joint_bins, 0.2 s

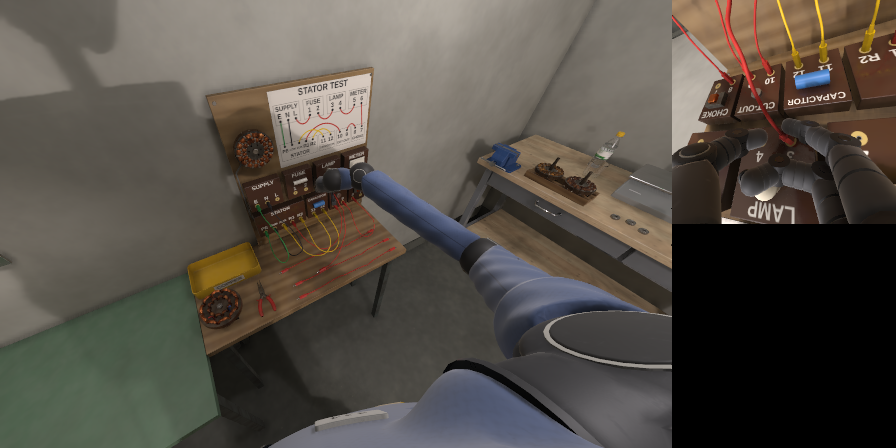R joints 38 37 -37 99 -40 -67 1, 969 -291 276, 75 -14 -65, 19 98 0, 0, tips 0 -32 169, 15 6 175, -15 -25 120. Torso joints 933. Base. Head -20 45. Camera 134 -34 930, 66 -23 -72, -34 -94 0

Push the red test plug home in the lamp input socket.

125 127 134 133 120 124 132 0 128 128 128 128 128 129 128 128 128 128 128 128 128 128 128
